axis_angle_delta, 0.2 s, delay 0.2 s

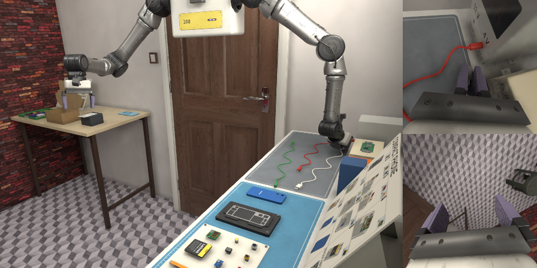R 474 -396 278, 17 3 -98, 81 -57 12, 94. L -72 632 28, -69 39 -61, 49 87 0, 11. Base. Camera 1325 576 523, -85 -41 -32, -42 91 -5

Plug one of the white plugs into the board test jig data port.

right position: 0.0 0.1 0.0
left position: 2.5 -0.3 7.7; rotation: 0.00 0.00 -1.00 14.7; gripper: 0.0
